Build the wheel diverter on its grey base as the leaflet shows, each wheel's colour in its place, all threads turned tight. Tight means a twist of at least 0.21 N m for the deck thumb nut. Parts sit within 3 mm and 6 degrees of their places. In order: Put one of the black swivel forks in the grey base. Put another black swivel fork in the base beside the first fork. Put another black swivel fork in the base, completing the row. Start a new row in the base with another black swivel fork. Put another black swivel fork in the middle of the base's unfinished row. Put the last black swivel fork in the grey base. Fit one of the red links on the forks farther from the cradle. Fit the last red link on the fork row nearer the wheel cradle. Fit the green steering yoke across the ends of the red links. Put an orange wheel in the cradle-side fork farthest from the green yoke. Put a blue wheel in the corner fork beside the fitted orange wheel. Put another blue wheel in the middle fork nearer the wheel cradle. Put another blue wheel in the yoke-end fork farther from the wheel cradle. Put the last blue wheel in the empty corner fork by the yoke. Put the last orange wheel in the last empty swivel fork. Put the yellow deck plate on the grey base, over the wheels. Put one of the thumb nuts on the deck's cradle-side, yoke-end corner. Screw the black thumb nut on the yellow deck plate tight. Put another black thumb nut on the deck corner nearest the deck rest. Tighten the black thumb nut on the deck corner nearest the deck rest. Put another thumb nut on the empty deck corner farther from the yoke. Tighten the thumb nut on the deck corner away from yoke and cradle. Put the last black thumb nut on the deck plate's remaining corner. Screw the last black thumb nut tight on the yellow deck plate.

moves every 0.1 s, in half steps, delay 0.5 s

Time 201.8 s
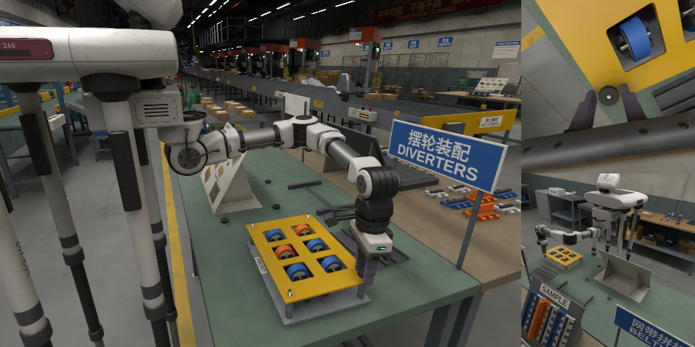C522 R554616381500600500475500597038e530552468

R500500500500388498500
R500500500500388498500
R500500500498388500500
R500500500498388500500
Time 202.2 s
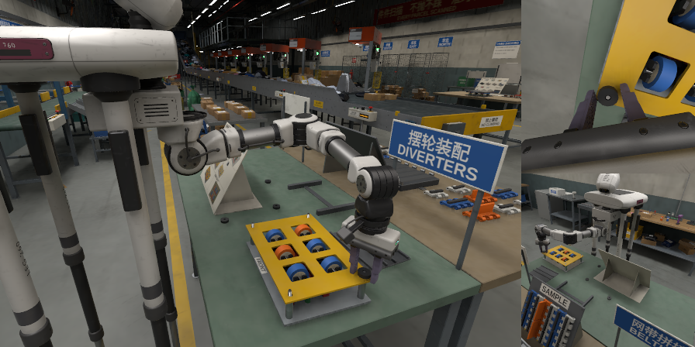C522 R554616381500600500414500551038e530551468

R500500500500386500500
R500500500500386500500
R500500500500388500500
R500500500498388498500
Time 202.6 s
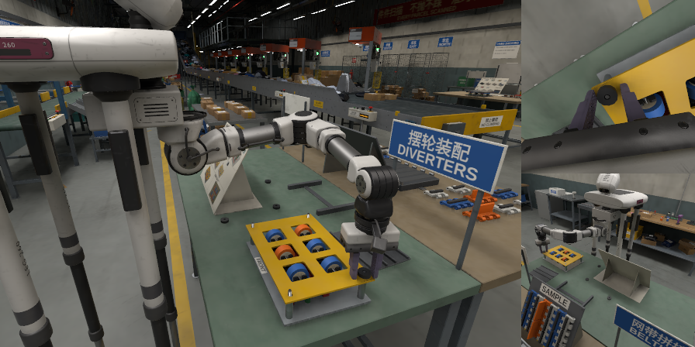C522 R554616381500600499406500466038e529549468

R500500500498388498500
R500500500500388500500
R500500500500388500500
R500500498500394500462
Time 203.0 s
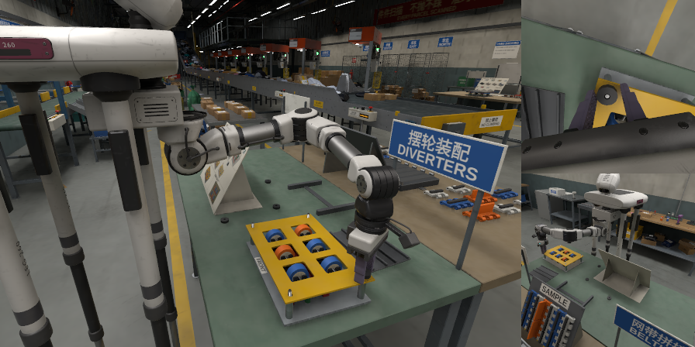C522 R554616381500600500449500414038e529546467

R500500500500430500500
hold
hold
hold
